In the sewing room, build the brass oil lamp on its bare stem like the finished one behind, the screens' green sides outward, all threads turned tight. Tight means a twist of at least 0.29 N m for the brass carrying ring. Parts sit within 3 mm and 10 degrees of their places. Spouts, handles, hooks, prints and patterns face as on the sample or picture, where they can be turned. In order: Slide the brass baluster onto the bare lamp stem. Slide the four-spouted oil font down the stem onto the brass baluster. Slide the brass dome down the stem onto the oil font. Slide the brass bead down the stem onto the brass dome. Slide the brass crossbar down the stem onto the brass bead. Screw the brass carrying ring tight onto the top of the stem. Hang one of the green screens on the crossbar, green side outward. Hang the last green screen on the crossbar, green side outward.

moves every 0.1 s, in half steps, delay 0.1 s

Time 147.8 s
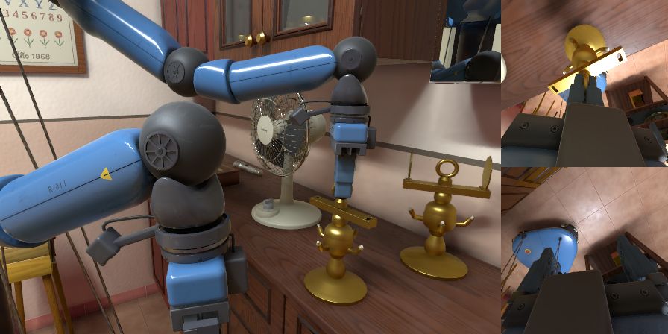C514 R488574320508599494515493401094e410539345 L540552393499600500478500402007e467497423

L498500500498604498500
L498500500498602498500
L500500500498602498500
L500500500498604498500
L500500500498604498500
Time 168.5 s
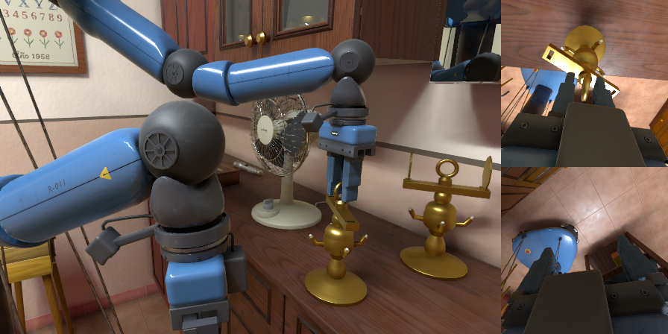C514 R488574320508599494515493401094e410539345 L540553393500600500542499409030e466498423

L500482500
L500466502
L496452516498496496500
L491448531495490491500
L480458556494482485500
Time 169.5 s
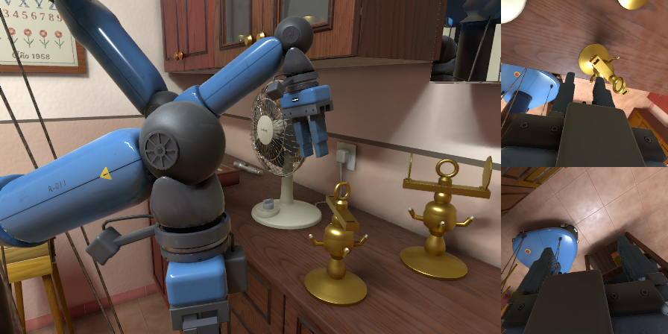C514 R488574320508599494515493401094e410539345 L530538417523597493560480422030e451519437

L440512586498478486500
L436518592498478486500
L436520594499476488500
L438520592501476490500
L438522592503476492500
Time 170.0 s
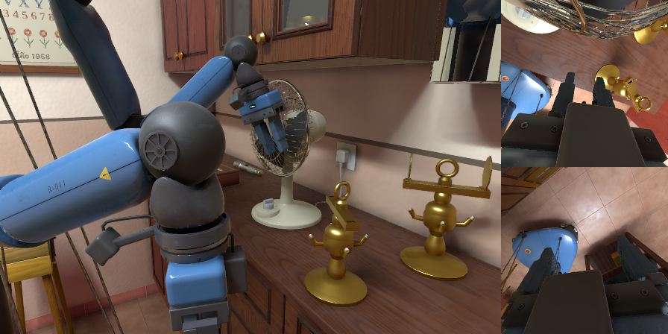C514 R488574320508599494515493401094e410539345 L514541439537593496570470436030e428533449

L435524596503476494500
L435524598502476498500
L437524598504476500500
L439522596504476504500
L442522594501476506500
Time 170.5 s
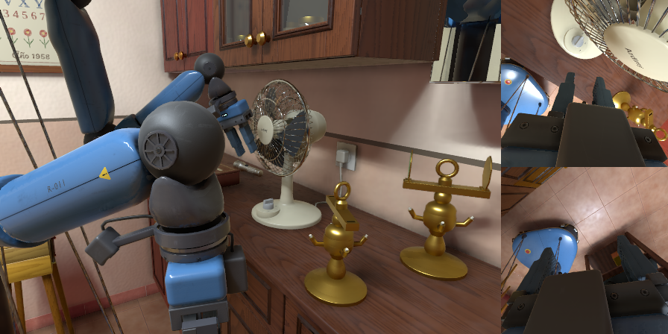C514 R488574320508599494515493401094e410539345 L495548468540591508583468454030e407538454

L441522596501476508500
L439522602501474510500
L436522604499474512500
L435520602498474514500
L437518598498476514500
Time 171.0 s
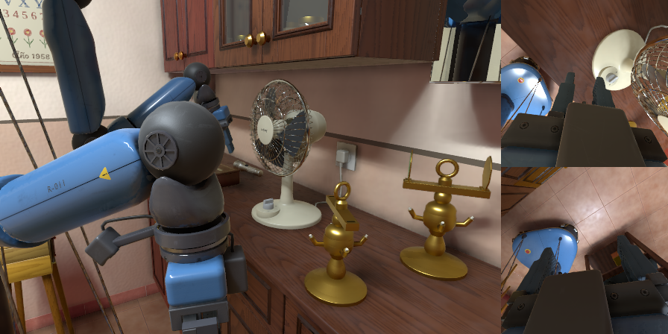C514 R488574320508599494515493401094e410539345 L478554495529594515594475475030e399539454

L442516594498478514500
L440516594498476514500
L437516598499476512500
L435518602499476512500
L435518604498476514500
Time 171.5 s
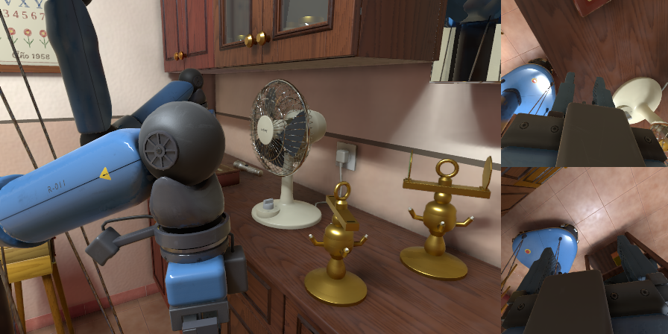C514 R488574320508599494515493401094e410539345 L463558518516597518599485495030e402539459

L437516600501478512500
L439516598503478510500
L439518598503478510500
L439520602503478510500
L441520602505478511500
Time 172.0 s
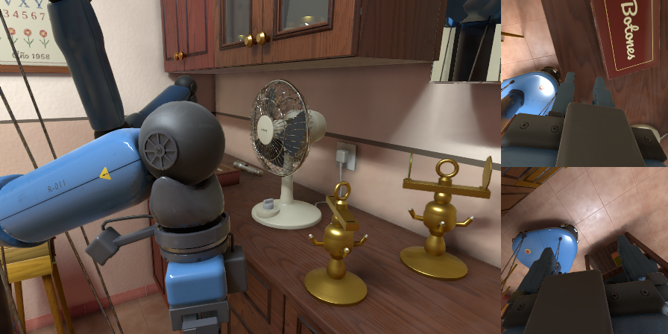C514 R488574320508599494515493401094e410539345 L443564548501598520598495518030e406537470

L443522600505478509500
L445522601505480507500
L443522602507480507500
L441522602509478507500
L441522602510478505500
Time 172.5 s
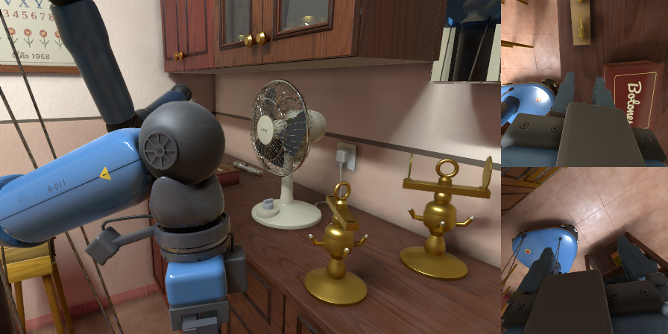C514 R488574320508599494515493401094e410539345 L429570572491597523593500536030e408532486

L441520600510480503500
L442518594508482503500
L451514577508484503500
L461510560508486503500
L478504538
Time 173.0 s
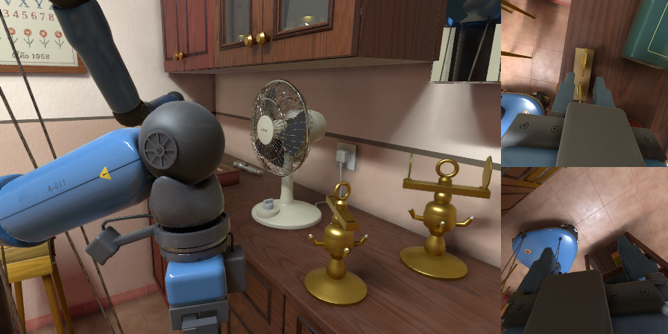C514 R488574320508599494515493401094e410539345 L412576598482595527585500553030e406523503

L492498515502498500500
hold
hold
hold
hold
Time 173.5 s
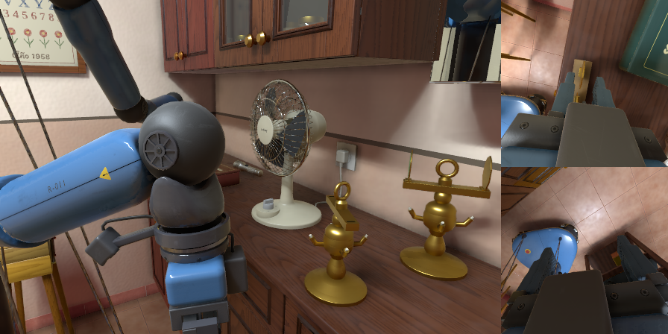C514 R488574320508599494515493401094e410539345 L410576602481594528583500555030e406521507

L500500498
L498502498
L498512500
L496526502
L494536503
L493540507
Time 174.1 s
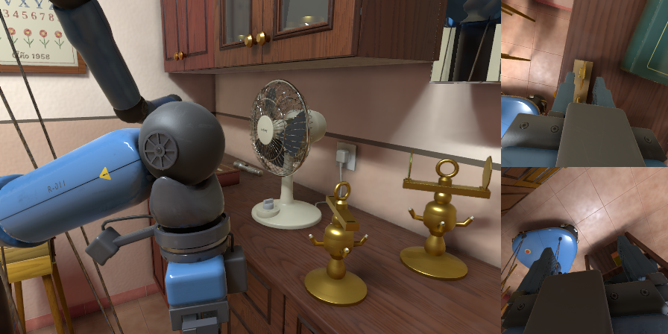C514 R488574320508599494515493401094e410539345 L410579602481594528583500555030e406521507

L495536508
L497528506
L498518504
L498510502
hold
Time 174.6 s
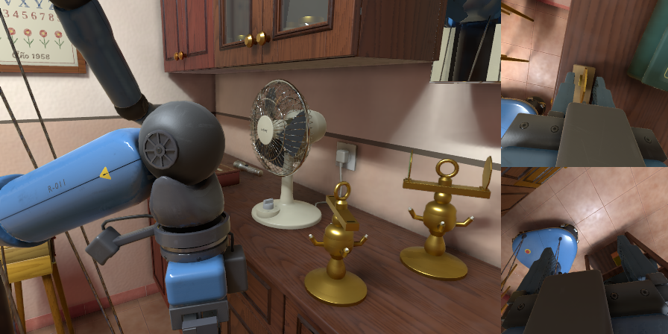C514 R488574320508599494515493401094e410539345 L408588603481594528583500555030e406519509

hold
L500500500500498500470
L500500500
hold
hold
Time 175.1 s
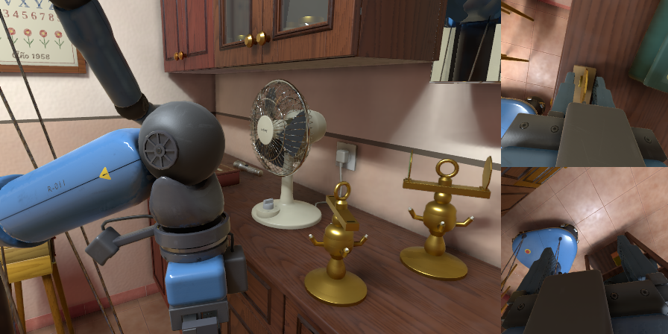C514 R488574320508599494515493401094e410539345 L408588603481594528583500556030e406518509

hold
hold
hold
hold
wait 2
L500492500
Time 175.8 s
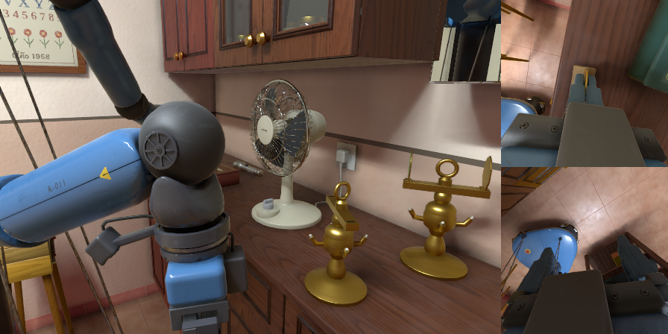C514 R488574320508599494515493401094e410539345 L408588603481594528583500556005e406518509

L500482500
L500472500
L504462498500502500500
L523452490502508500500
L546446483504514498500
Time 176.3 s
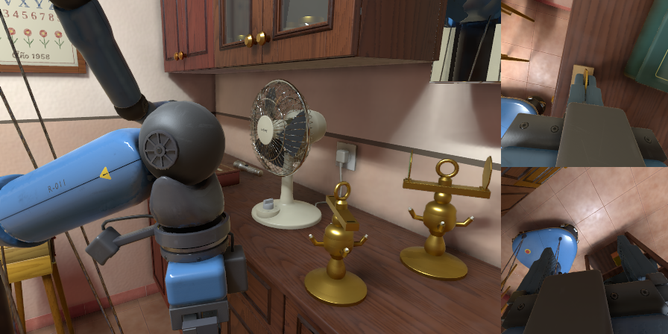C514 R488574320508599494515493401094e410539345 L409582603481594528583500556005e406519508

L569450473506522499500
L584454465506528499500
L588456451504530498500
L585458437502532498500
L579464424502534498500
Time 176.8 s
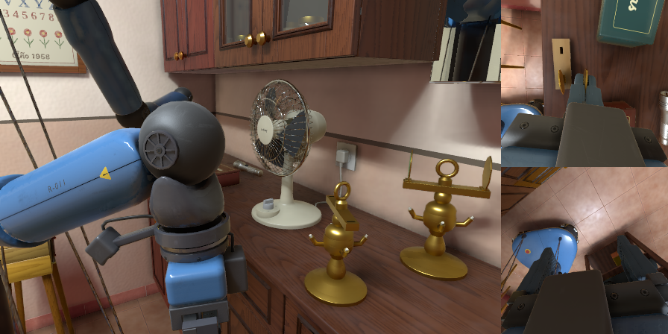C514 R488574320508599494515493401094e410539345 L428569595490593536593496536005e410526498

L570468415500534500500
L558474410498534500500
L551480405498534500500
L545486400498534500500
L544492394498534500500
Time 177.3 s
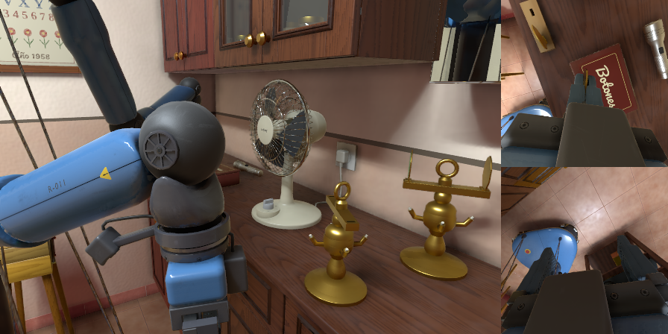C514 R488574320508599494515493401094e410539345 L446561572502592538600496505005e410533482

L544496392500534500500
L544498392502534498500
L543500396502532496500
L543502400502532496500
L547500398504532496500
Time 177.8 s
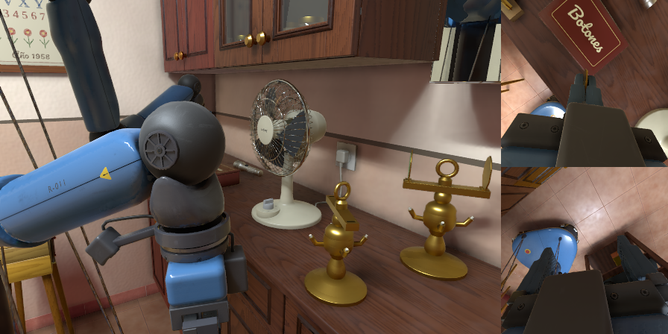C514 R488574320508599494515493401094e410539345 L458559543515592537596495473005e404538464

L552498395507532495500
L554494395507532493500
L556492395505532494500
L553490397505532494500
L551488401502530496500
